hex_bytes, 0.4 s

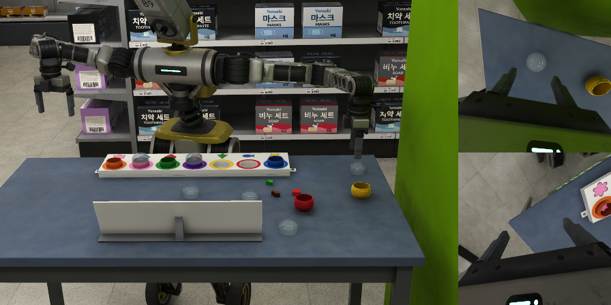R -595 606 1875, 0 100 0, 94 0 -35, 110. L 381 705 1711, -1 100 1, -3 1 -100, 72. Base. Camera 779, -1 38 92, 100 2 0

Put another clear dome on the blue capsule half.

80080080080080080000086C80D872800800800593800800800
